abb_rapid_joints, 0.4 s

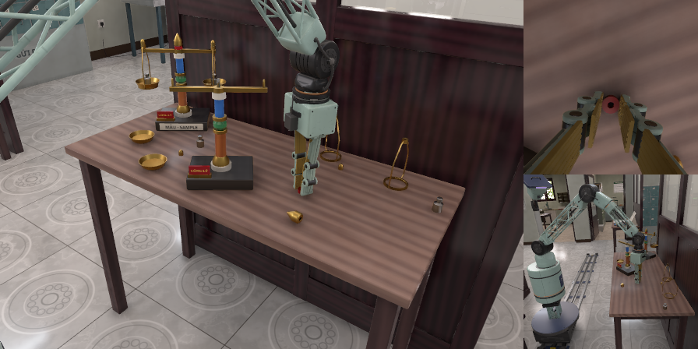R joints 24 47 91 0 42 15, 811 -349 787, 0 0 -100, -63 -78 0, 25. Torso joints 11. Base. Camera -106 -638 1365, 79 35 -50, 42 -91 2
MoveAbsJ [24.1,47.4,90.7,0.1,42.0,14.9], vmax, fine, tool0;
g_MoveTo 24.8;
Set_torso [11.2];
Set_base [0.0,0.0,0.0];

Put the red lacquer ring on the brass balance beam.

g_MoveTo 20.8;
Set_base [-0.1,-0.1,0.0];
